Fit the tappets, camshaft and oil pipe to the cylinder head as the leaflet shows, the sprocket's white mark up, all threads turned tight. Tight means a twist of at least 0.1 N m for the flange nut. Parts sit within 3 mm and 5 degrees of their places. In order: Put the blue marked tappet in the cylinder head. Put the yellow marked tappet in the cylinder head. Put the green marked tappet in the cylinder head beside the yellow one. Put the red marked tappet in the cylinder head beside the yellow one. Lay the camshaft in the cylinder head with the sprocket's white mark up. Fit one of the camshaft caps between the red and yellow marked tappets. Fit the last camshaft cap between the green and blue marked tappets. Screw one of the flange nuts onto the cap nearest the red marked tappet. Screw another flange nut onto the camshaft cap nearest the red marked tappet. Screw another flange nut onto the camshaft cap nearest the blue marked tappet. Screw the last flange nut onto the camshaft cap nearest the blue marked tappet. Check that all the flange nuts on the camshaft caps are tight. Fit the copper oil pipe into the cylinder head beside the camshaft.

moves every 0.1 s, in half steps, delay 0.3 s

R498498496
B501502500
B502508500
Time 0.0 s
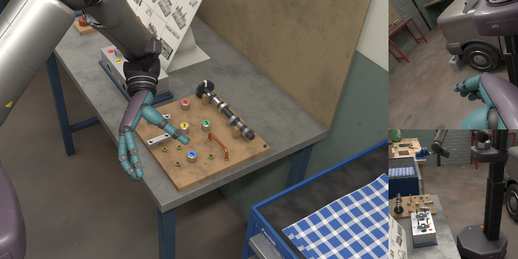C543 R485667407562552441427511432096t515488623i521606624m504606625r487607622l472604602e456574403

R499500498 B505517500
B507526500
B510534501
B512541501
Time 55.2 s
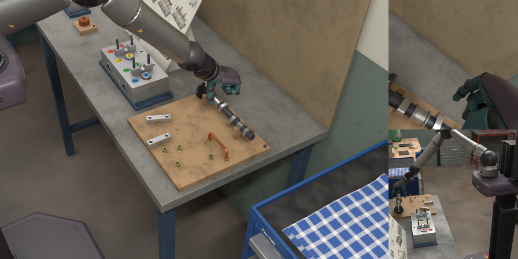C543 R523722522508600505585491552047t515504625i515590626m506543575r490541566l479539559e445609470

Rt500490498i504508498m499556527r498559541l491554540
Rm500534507r499553516l492558519
Rm500518499r500526500l497542497
Rr500513498l500518493
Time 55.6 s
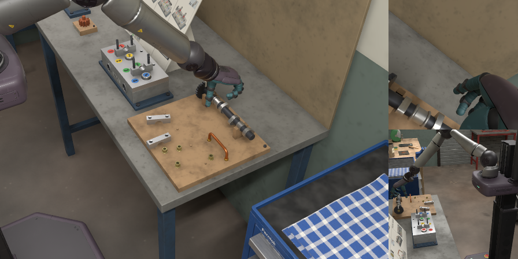C543 R523722522508600505585491552086t515490624i520604625m504579624r488564617l478548598e445609470

Rm500504500r500506499l500508496
hold
hold
hold
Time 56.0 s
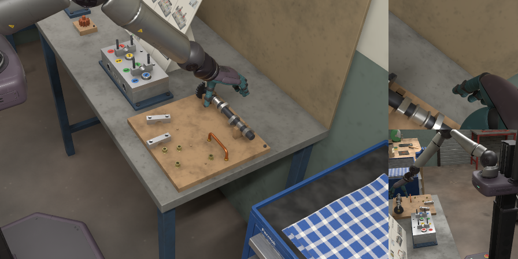C543 R523722522508600505585491552096t515488623i521601626m504606625r487605622l472602603e445609470

R498506501t500513502i500495500m500491500r500492500l501494503
R498512501498500501500t500517502i500491500m500488500r500488500l501491505
R500520500t500514501m500488500r500489500
R501522502499500503500t500510499i500495498m500488500r500489500l500494503
R501522502t500509499i500493499m500488500r500489500l500492503
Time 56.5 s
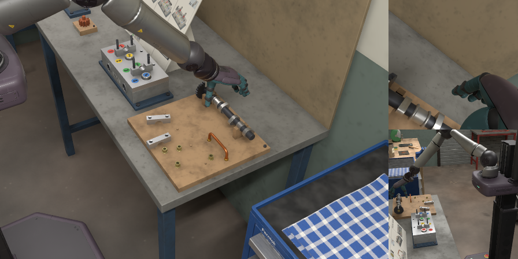C543 R523722522508600505585491552089t515495625i521597627m504601625r487602622l472601604e445609470

R498522501t500505500i500490500m500489500r500489500l500490502
R498522501t500505500i500496500m500495500r500496500
R498524501i500496500m500497500r500496500l500495500
R500524500t500503500i500499500m500499500
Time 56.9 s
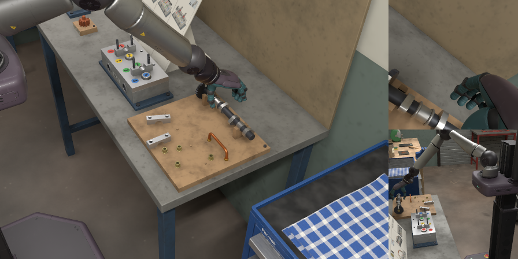C543 R524725522507600504585492552064t515509624i521589625m504587625r487588622l472593608e446612471

R500524500t500511499i500493499m500496499
R500522500t500504500i500498500m500499500
R498522501t500497500
R498522501
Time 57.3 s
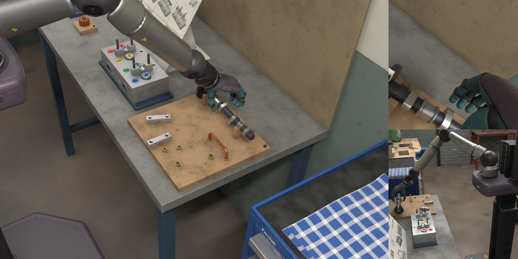C543 R524730522506600504585493552052t515514624i521582626m504581625r488581622l472583609e448615471

R498522501
hold
R497508499
hold
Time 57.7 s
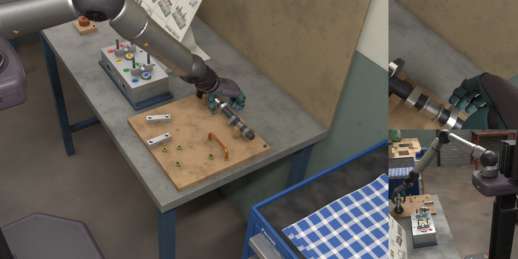C543 R524733522506600504585492552051t515514624i521580626m504580625r488581622l472583609e449618471

R497500499t500505500i500495500m500495500r500495500l500495500
hold
Rt500505500i500495500m500495500r500495500l500495500
Rt500504500i500494500m500495500r500494500l500495500
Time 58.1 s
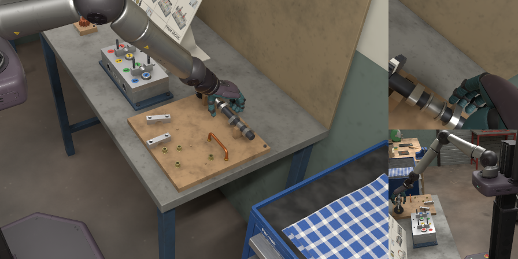C543 R524735522506600504585492552051t515513624i521580626m504580625r488581622l472583609e449619471

Rt500504500i500494500m500495500r500494500l500495500
Ri500494500m500495500r500494500l500495500
Rt500504500i500494500m500495500r500494500l500495500
Rt500504500i500499500m500495500r500494500l501495500
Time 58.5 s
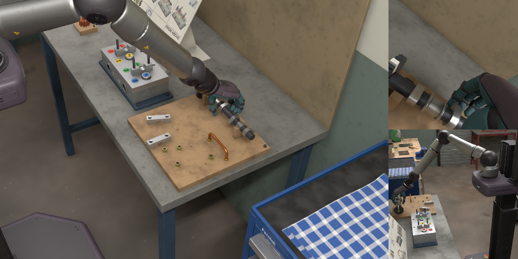C543 R524735522506600504585492552038t515519624i521572626m504572625r488573622l472576609e449619471

Rt499504500m500495500r500494500l501495500
Rt499504500m500495500r500494500l500495500
Rt500504500m500495500r500499499l500495500
Rt500504500m500494499l500495500
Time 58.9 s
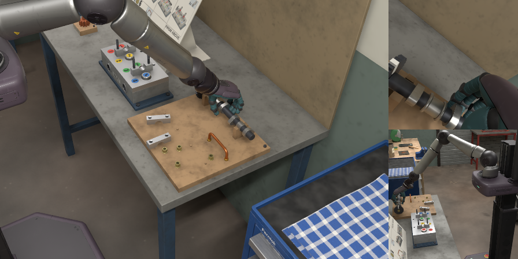C543 R524735522506600504585492552029t516524624i521569626m504566625r488565622l472569609e449619471

Rt500505500m500499499r500500499l500495500
Rt501508498i500493498m500496498r500498499l500498500
Rt502518494i500488497m500493497r500497499
Rt503525490i500484495m501490496r501496499l500499500
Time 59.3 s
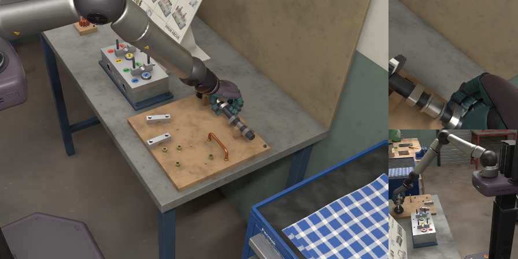C543 R524735522506600504585492552024t515527624i521569626m504563626r487565622l472564609e449619471

R497496499t502524491l500498500
R497488499t502524491
R497476499i499485496r500496499l501497499
R497466499
R497456499500502500500
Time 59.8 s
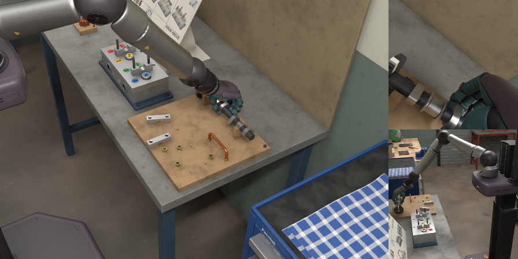C543 R524735522506600504585492553020t515530624i522567625m504563625r488564621l472561609e450620471

R500450500
R500450500t502525491l499500500
R501456502
R498456501
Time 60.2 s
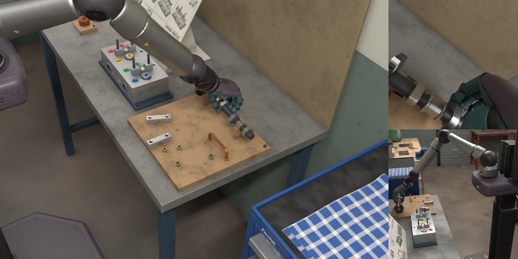C543 R524733522506600504585493553020t515530624i521567625m505563625r488564622l473560609e449617471

R498466501
R497474499
R497484499
hold
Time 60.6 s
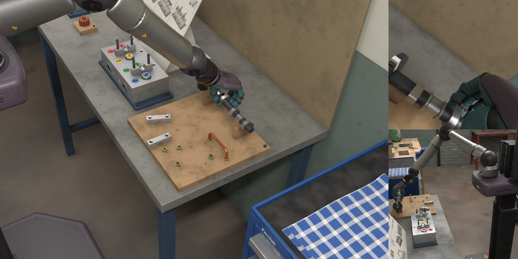C543 R524727522506600504585493552020t516529624i521567626m505562625r488563621l472560609e447613472

hold
R489484505
R479476512
R463466525
R449462537
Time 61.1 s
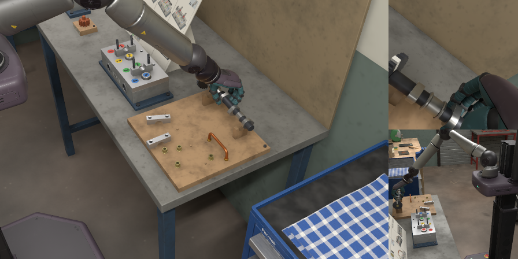C543 R524725522506600504585493552020t516529624i521567626m505562625r488563621l472560609e446611472

R435458548500498500500
R425458555t500525490m500492497
R421456557
R419456558
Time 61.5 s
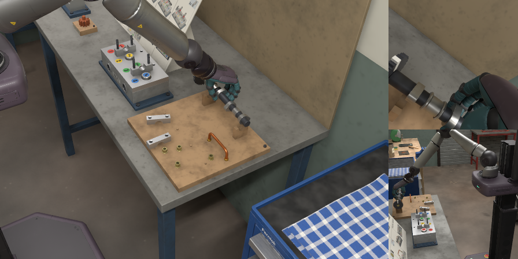C543 R521723524506600504585493552020t516529624i521567626m505562625r488563621l472560609e445607474

R419458558501498497500
R417458557
R417460557
R417458557500498500500
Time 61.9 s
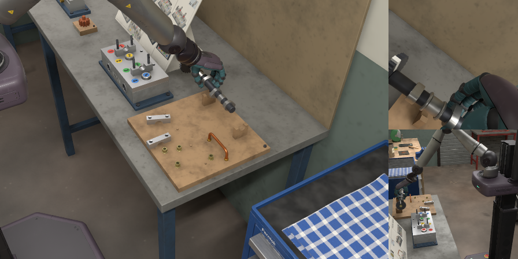C543 R509717533506600504585493553020t516530624i521567626m504562626r488563621l472560609e440597483

R418460559
R418460559
R418460559
R418460556
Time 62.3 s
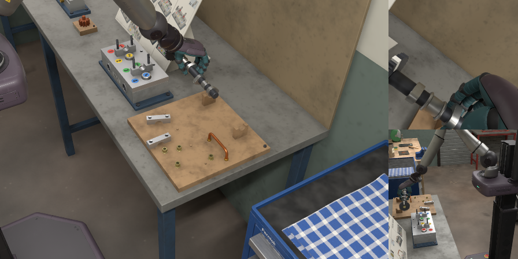C543 R498712541507600505584492553020t516530624i521567626m504562626r488563621l472560609e433589492

R417458557
R417460557502498499500
R418460559
R419462558t499525491r500498500
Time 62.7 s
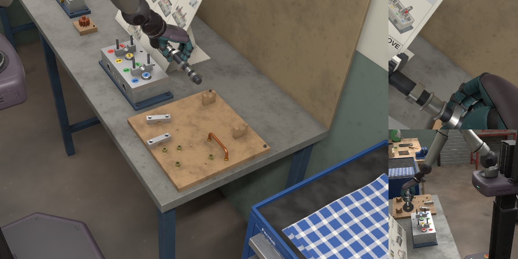C543 R484707552507600504584492554020t516530624i521567626m504562626r488563621l472560609e424582502

R419466558
R417472557500498500500
R415480558r500496499e434488551
R415492558e441496552
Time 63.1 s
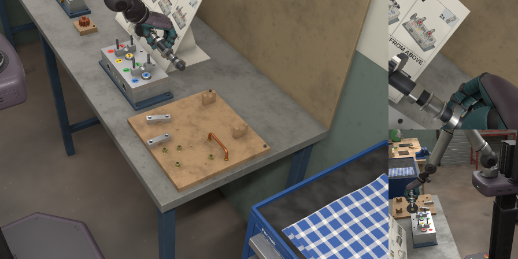C543 R472702561507600505583491554020t516530624i521567626m504562626r488563622l472560609e413577511

R418508556e455508554
R425528551500498500500e469520560
R438550542e496534560
R452564533e519548560
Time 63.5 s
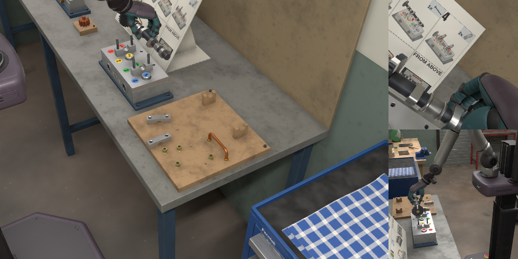C543 R459699570507600505583491555020t515529624i521567625m504562626r487563622l472560609e403574519

R468572521502498499500e535552552
R480568510
R489556501
R495540498
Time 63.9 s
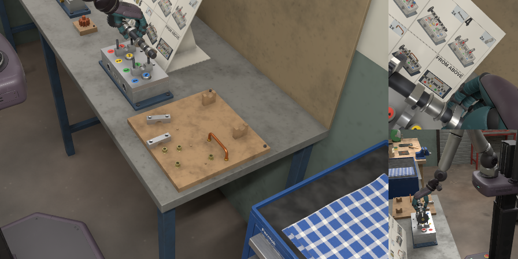C543 R449707578507600505583491556020t515529624i521567625m504562626r487563622l472560609e400578528

R498522496
R498508496
hold
hold
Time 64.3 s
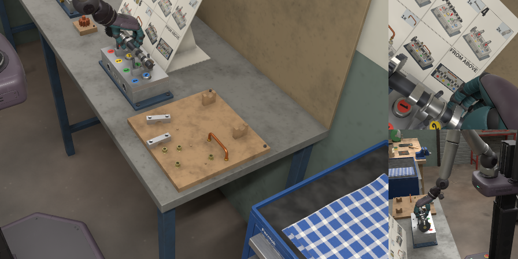C543 R447717579507600506582491556020t515529624i521567625m504562626r487563622l472560609e406585534

hold
hold
hold
R500492496
R502492495
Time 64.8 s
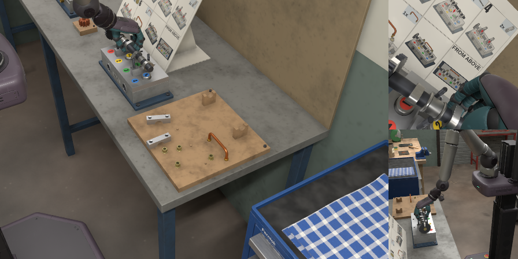C543 R447719579507600506582491556020t515529624i521567625m504562626r487563622l472560609e408586534

hold
hold
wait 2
R496500497499504498500
R496506497497506499500
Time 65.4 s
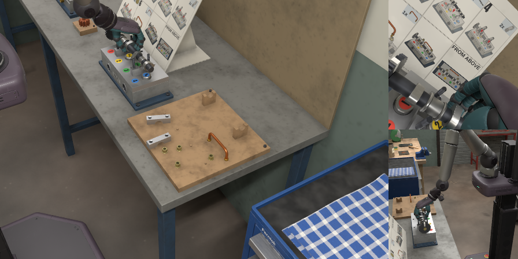C543 R447719579507600506582491556020t515529624i521567625m504562626r487563622l472560609e408586534

R496512500497508499500
R497512499499506498500
R499512498
R500512496
hold
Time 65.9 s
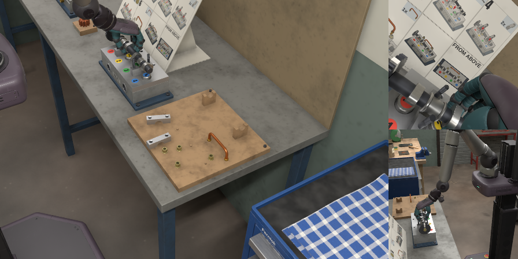C543 R447721579508600505583491554020t515529624i521567625m504562626r487563622l472560609e407588536

hold
hold
hold
R498498496t500520493i499489497m500494497r501497499
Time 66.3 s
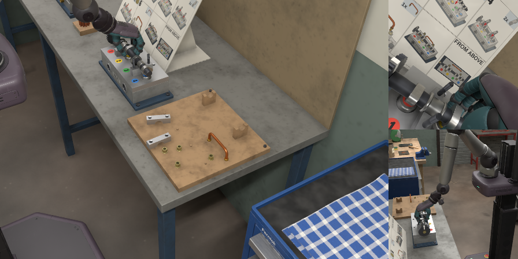C543 R447724579508600504584491553020t515529624i521567625m504562626r487563622l472560609e408590539

Rt500507498i500496499m500498499r500499500
Rt500499500i500501500m500501500r500501500l500501500
Rt500497500i500503500m500503500r500503500l500504500
Rt500496500i500505500m500505500r500505500l500506500
Rt500488499i500513499m500513499r500511500l500515501
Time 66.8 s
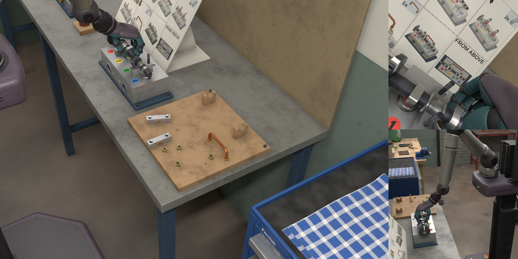C543 R447724579508600504584490553021t515529624i521567625m504562626r488563622l472560609e408591539

Rt500489500i500510500m500514499r500511500l500515500
Rt500494500i500503500m500509500r500508499l500512500
Rm500502500
hold
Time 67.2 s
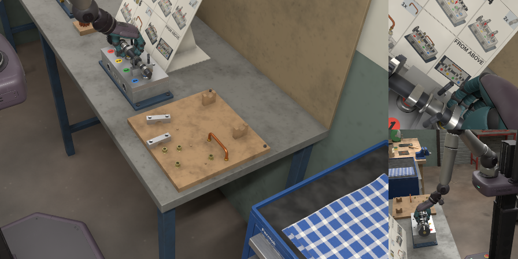C543 R447724579509600505584490553035t515522624i521574625m504569626r487570622l472568609e408590539

hold
hold
R501476497
R500452496t500494500i500506500m500506500r500506500l500506500
R505416482495500498500t500488500i500512500m500512500r500512500l501509500
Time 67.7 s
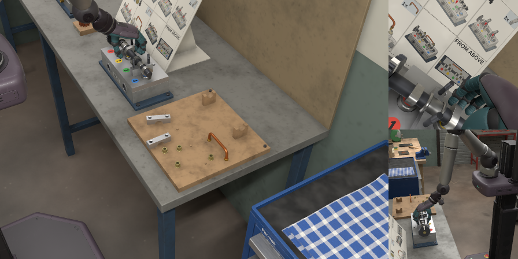C543 R447724579509600504584490553046t515516624i521577625m504577625r487578621l472580609e408590539

R510394462489500496500
R523402424483500493500
R535428386479502493500l500503499
R545460357478502491500
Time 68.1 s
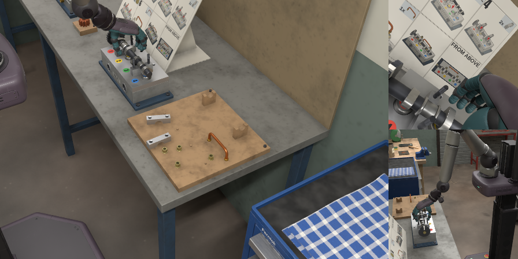C543 R447719579509600504584491553058t515510624i521584626m504583625r487584621l472586610e405586536

R551484343478502491500
R551500338478500491500
R550510336478500491500
R550514336480500492500
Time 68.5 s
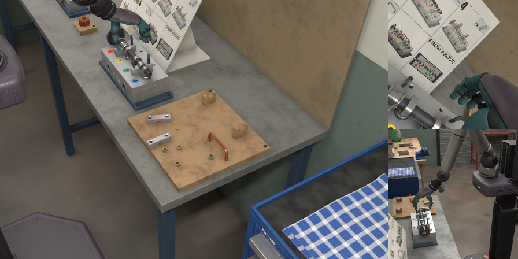C543 R452706565512599494584493554070t515504624i521589625m504589625r487590621l473591609e396576528

R550518335480502492500
R550524336480502492500
R550530339478500491500
R547544343478500491500
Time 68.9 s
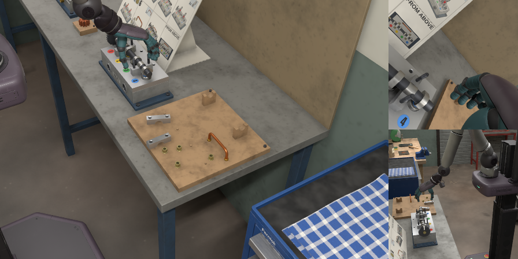C543 R460707540517597483584495554070t515504624i521589625m504589625r487590621l473592608e402574520

R544562351475500490500
R539586371477500489500
R530602398478500491500e611608512
R519600435480500492500e594608523
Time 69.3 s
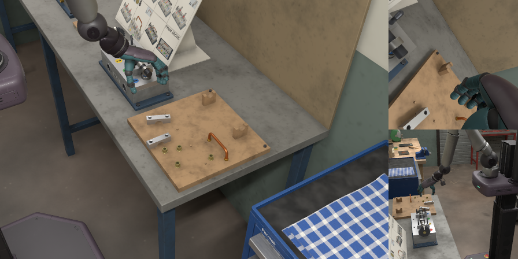C543 R467710518521594474584497554070t515504624i521589625m504589625r487590621l473592608e413577512

R509584464486500494500e570592528
R501554484e541562524
hold
hold
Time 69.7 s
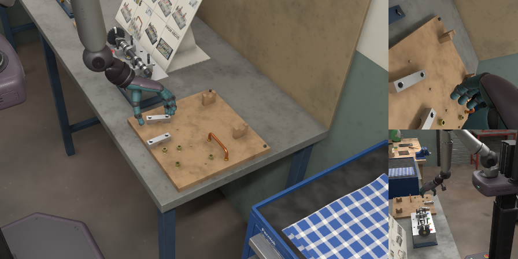C543 R474725498526589461584499554070t515504624i521589625m504589625r487590621l473592608e429591512

hold
hold
hold
hold
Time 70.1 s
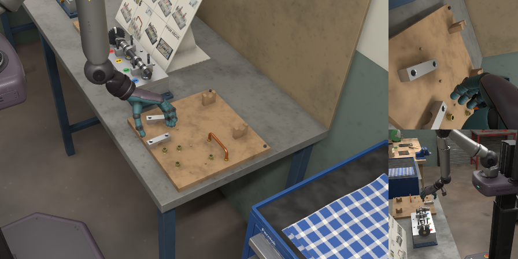C543 R474731496527587458584500555070t515504624i521589625m504589625r487590621l473592608e435599515

hold
R498500501
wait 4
Ri500501500m500499500
Rt500496501i498505501m500488498r500493499l500498501
Rt500490501i496511500m501466482r501470490l502480503
Rt500487499i495513498m502460463r502453466l506455490
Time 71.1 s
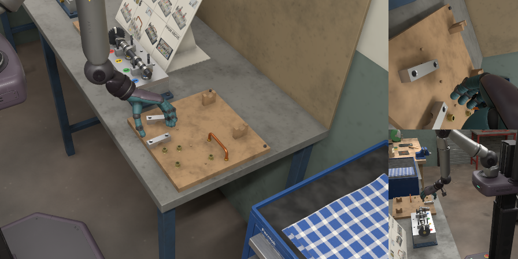C543 R474732496527587458584500555070t515504624i521589625m504589625r487590621l473592608e435599516

Rt500489498i496510498m502471459r502462451l507450464
Rm501489473r502484459l502473453
Rr501498480l501494467
Rm500499494l499503487
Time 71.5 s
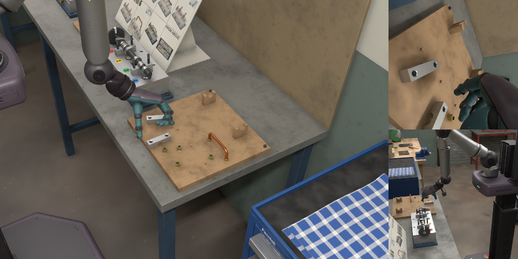C543 R474732496527587458584500555068t515494625i517600625m505555605r488556608l476566610e435599516

Rm500500496r500500498l500501495
R500506496t501504501i500495501l500500496
R504516491
R506526486500502500500t500506501i500496500l501500499
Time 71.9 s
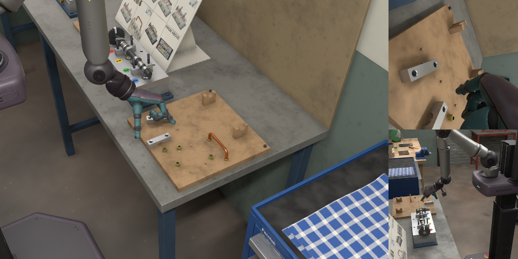C543 R474732496527587458584500555071t515488623i515604624m506544577r490540567l479539563e435599516

R508534485t500507502i500499500m500500499
R506534486t500503500i500503498
R506532490t500506501i500501500r500500499l500500499
R503526492t500513501i500494501m500500497r500500497l500500498
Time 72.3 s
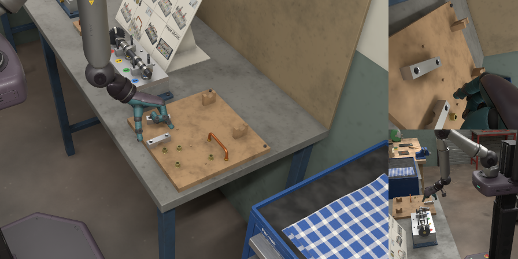C543 R475734495527587458584500554060t515494624i515594627m506544575r490540566l479539560e436601515

Rt500498499i500505498m501500500r500500501l500500501
Rt500501500i500502499r500500501l500500501
Rt500507500i500495500m500500498r500501498l500501498
Rt500518500i500484501r500500497l501500497
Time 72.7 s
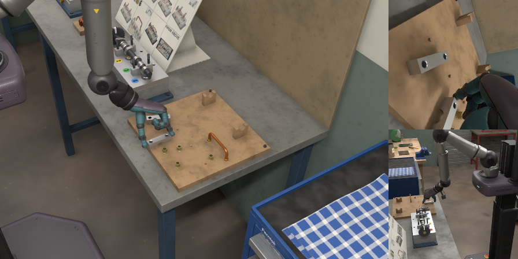C543 R476739493527587458584500554048t515504626i515591628m506544572r490540564l479539558e439606515

Rt500498499i500501499m500500501r500500501l500500501
Rt500497499i500503499
Rt500506500i500494500m500500499r500501500l500501500
Rt501519499i501482500m500500497r500500497l501500497
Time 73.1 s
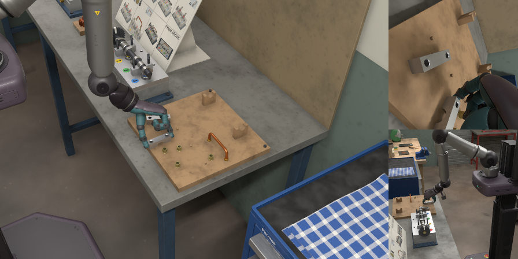C543 R476740493527587458584500554045t515507626i515589627m506544571r490540563l479539557e440607515

Rt501519499i501482500m500500497r500500497l501501497
Rt501519498i501482499m500500497r500500497l501500498
Ri501481499m500500497r500500497l500500498
R499490498m500500497l500500498
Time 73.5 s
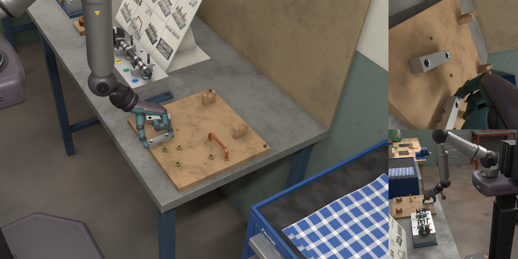C543 R476740493527587458584500554044t515507625i515589626m506544571r490540563l479540557e440607515

R499474498m500500497r500500497l500500498
R499462498
R497454499t500519499m500500497r500501497l500501498
R498460501
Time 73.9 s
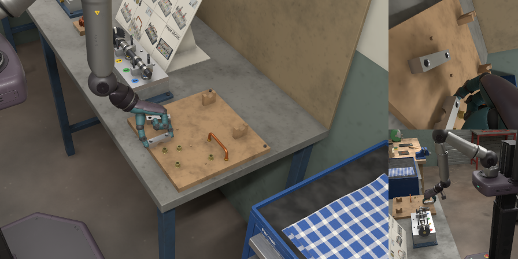C543 R476739493527587458584500554044t516507625i515588626m507544567r490540560l479540554e440607515

hold
Rm500501499r499501499l500501499
R499494498
hold
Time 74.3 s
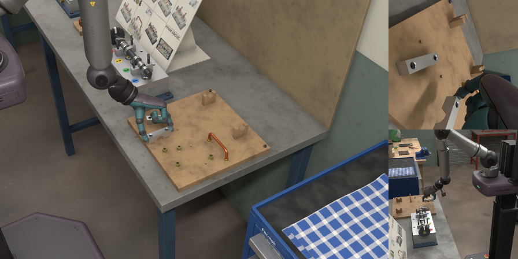C543 R476733493527587458584500554044t515507625i515588626m507544564r490541557l478541552e437601514

Rr500502499
hold
R497490504
R495476512
R487460533
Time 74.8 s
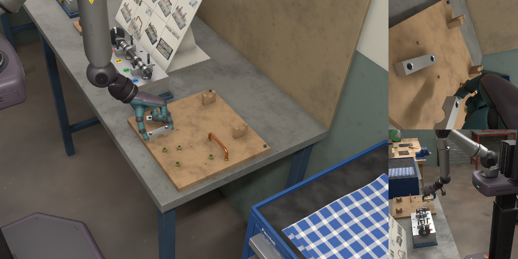C543 R476732493527587458584500554045t515507625i515588626m506545563r490543556l478542551e436600514

R475448562
R465442591
R456440614
R451444627500502500500
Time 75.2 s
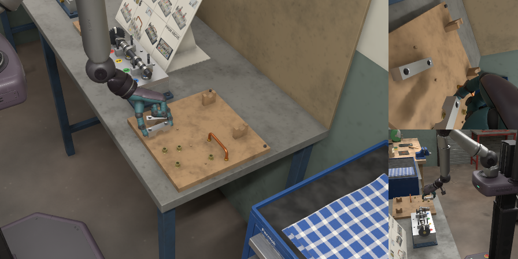C543 R476730495527587458584500554045t515507625i515588626m506545563r490543556l478542551e434597515

R449446635
R447450636
R446450639e369468565
R446452639
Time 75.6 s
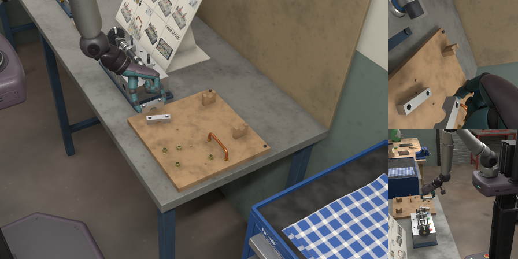C543 R469720513527587458584500554045t515507625i515588626m506545563r490543556l478542551e420589525

R448452638
R448452638
R447454640e389492533
R445454641e418490514
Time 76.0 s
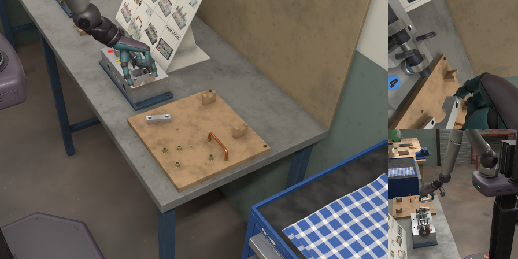C543 R463713531527586457585500553045t515507625i515588626m506545563r490543556l478542551e400583536

R445458641
R444462639503502501500
R444470639
R447490631
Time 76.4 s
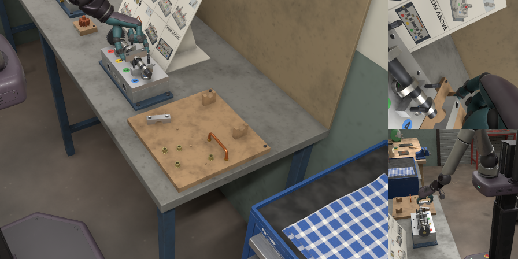C543 R454705555527586458585499553045t515507625i515588626m506545563r490543556l478542551e382581542

R452514620
R463534592e496548551
R475544557
R487540527
